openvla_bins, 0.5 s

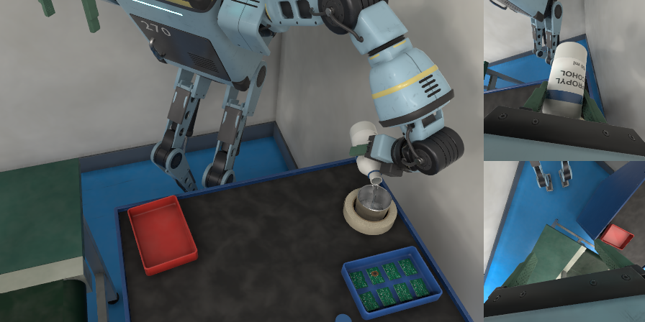R -338 -285 902, 0 68 74, 87 37 -33, 110. L 280 -11 1016, -33 4 94, 91 29 31, 59. Camera 1699, 0 -68 -74

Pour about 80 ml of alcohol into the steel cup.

128 128 128 128 128 128 255 128 128 127 130 128 128 107
